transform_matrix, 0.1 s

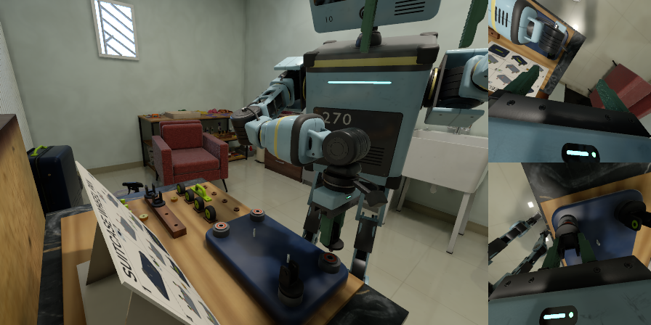R 450 48 129, 0 0 -100, 95 -31 0, 31. L 485 117 513, 0 0 -100, 0 100 0, 110. Base. Camera 927 124 439, -79 -53 -31, -56 83 3
right matrix: 0.309 0.951 -0.004 0.450 0.951 -0.309 -0.001 0.048 -0.002 -0.003 -1.000 0.129; gripper: 0.031
left matrix: -1.000 -0.003 0.001 0.485 -0.003 1.000 -0.002 0.117 -0.001 -0.002 -1.000 0.513; gripper: 0.110
base: 0.000 0.000 0.000

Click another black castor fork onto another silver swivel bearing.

right matrix: 0.310 0.951 -0.001 0.451 0.951 -0.310 0.001 0.048 0.001 -0.002 -1.000 0.123; gripper: 0.000
left matrix: -1.000 -0.002 0.001 0.484 -0.002 1.000 -0.002 0.117 -0.001 -0.002 -1.000 0.513
